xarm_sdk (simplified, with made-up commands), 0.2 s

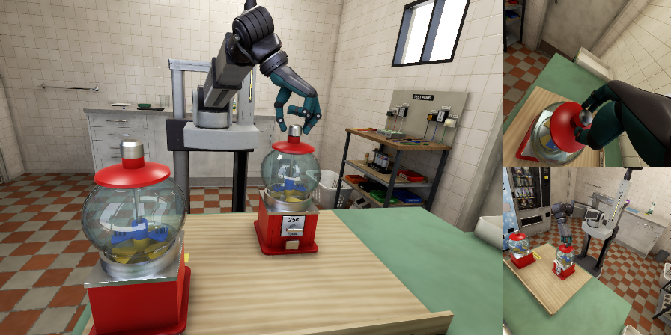R 679 186 314, -1 0 -100, 28 96 0, 37, tips 15 21 122, 24 73 123, 6 74 123, -9 31 78, -18 32 70. Base. Camera 1234 -17 401, -93 17 -32, 16 98 6
arm.set_servo_cartesian([678.8, 185.5, 313.5, -180.0, -0.5, 163.8])
arm.set_gripper_position(338)
arm.move_thumb(15.1, 21.4, 122.0)
arm.move_index(24.0, 73.3, 123.2)
arm.move_middle(6.0, 73.7, 123.0)
arm.move_ring(-8.7, 31.2, 78.2)
arm.move_little(-18.2, 32.0, 70.2)
base.move(0.0, 0.0, 0.0)

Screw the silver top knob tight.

arm.set_servo_cartesian([678.9, 185.6, 313.3, -180.0, -0.5, 163.7])
arm.set_gripper_position(238)
arm.move_thumb(15.1, 26.6, 122.0)
arm.move_index(24.0, 65.3, 123.2)
arm.move_middle(6.0, 68.4, 123.0)
arm.move_ring(-8.6, 31.2, 77.3)
arm.move_little(-17.7, 32.0, 69.9)
base.move(0.0, 0.1, 0.0)
